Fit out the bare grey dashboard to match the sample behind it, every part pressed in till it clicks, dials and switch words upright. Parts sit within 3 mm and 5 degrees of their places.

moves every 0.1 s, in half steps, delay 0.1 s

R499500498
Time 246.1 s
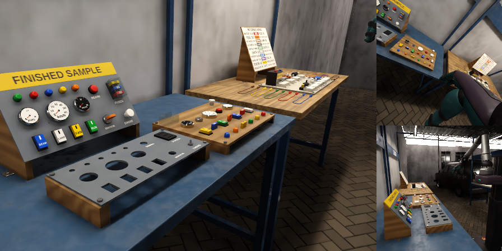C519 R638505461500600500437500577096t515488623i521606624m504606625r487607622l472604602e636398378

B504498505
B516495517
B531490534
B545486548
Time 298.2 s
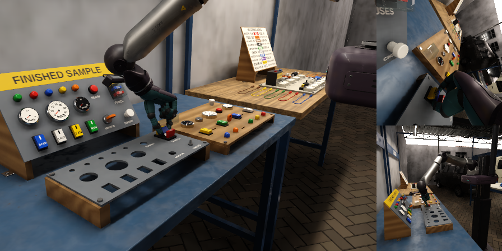C519 R483573452526595481558500581012t515528624i515566625m506545563r490543556l478542551e521464434

R509500496t500499500i500501500
R509498496t500497500i500503500
R507486497t500496500i500505500
R504472500
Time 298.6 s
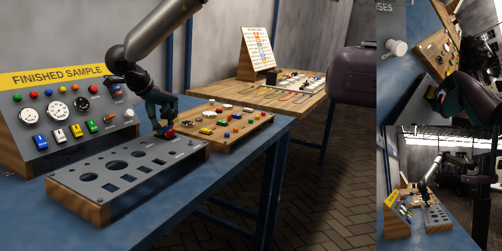C519 R484573451526595481558500582017t516525624i515569625m506545563r490543556l478542551e522463434

R504462505t500496500i500502500m500499502r500499502l500499501
R508460507501500502500m500499506r500498504l500498504
R511470510507500510500i500501500r500497505l500499503
R516480510514500520500m500500506r500499506l501499505
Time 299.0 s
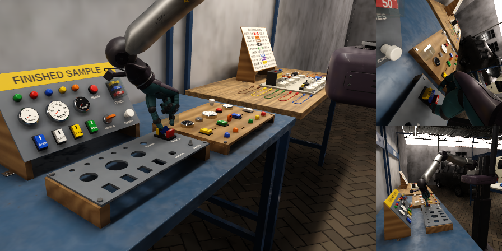C519 R484568452526595481558500581021t515522624i515571625m506543567r490541558l478540553e523460434

R518490511520500528500m500500505
R519494513523500531500m500500505r500500504l500500503
R521496512524500533500m500500502l500500502e515444484
R518498511521500532500m500500501r500500502l500499502
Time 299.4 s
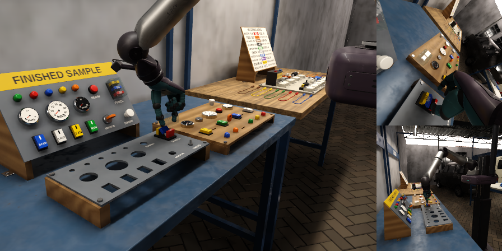C519 R486567454510599493558500582022t515521624i515573625m506543574r490540565l478540558e527450434

R516500510515500524500m500500501l500500501
R513502509r500500501l501500501
R510508508
R507514506
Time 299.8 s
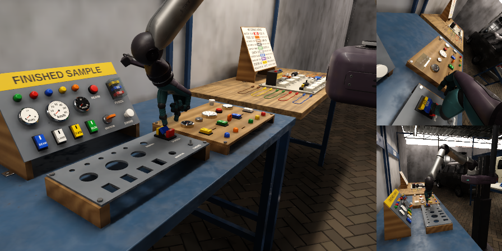C519 R487567456500600500558500582022t515521624i515573625m506543574r490540566l479539559e528446433

R503518503
R503518501
R503516501
R503514501
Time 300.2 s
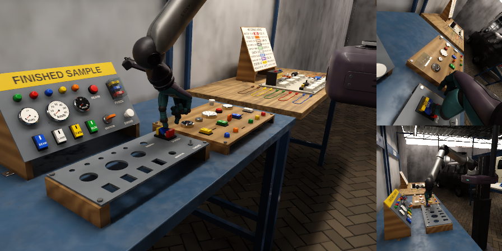C519 R488570456500600500558500582022t514521624i515573625m506543574r490540566l479539559e527447433

R503512501
hold
R503506501502500499500
hold
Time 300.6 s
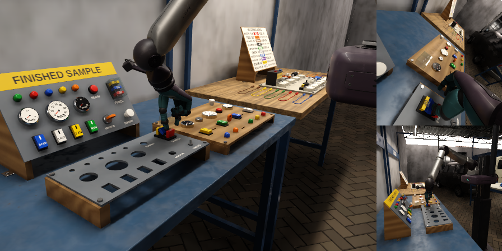C519 R488571456500600499558501582022t512521624i515573625m506543574r490540566l479539559e527448433

Rt505499501
hold
Rt506499501
R503496501
R502488499t507499501
R500480500
R500474500t506500500
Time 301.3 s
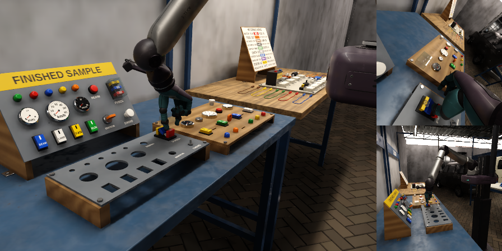C519 R488570456500600500558500582023t515520625i515573625m506543574r490540566l479539559e527447433

R503478501
hold
Rt497500500
R503500501t496500500
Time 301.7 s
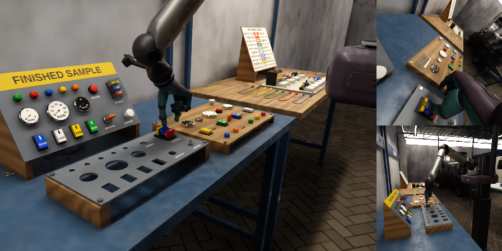C519 R488567456500600500558500582022t520521625i515573625m506543574r490540566l479539559e528445433

R502506499
R502514499t498500500
R502518499
R503518501
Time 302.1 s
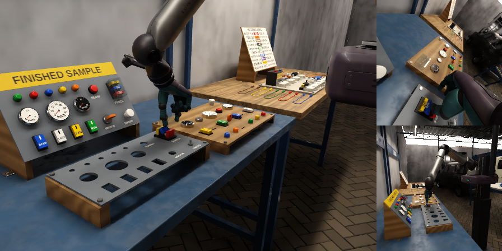C519 R488568456500600500558500582022t516521625i515573625m506543574r490540566l479539559e527446433

R503516501
R503514501
R503512501
Rt502500500
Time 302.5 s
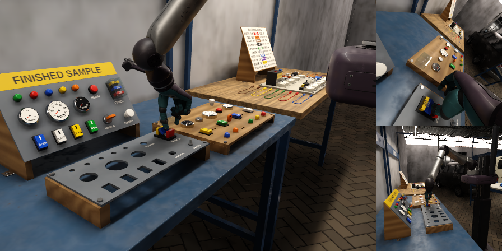C519 R488570456500600500558500582022t513521625i515573625m506543574r490540566l479539559e527448433

hold
Rt505500500
hold
Rt506500500
Rt507500500
R502492499
R500478500t508500501
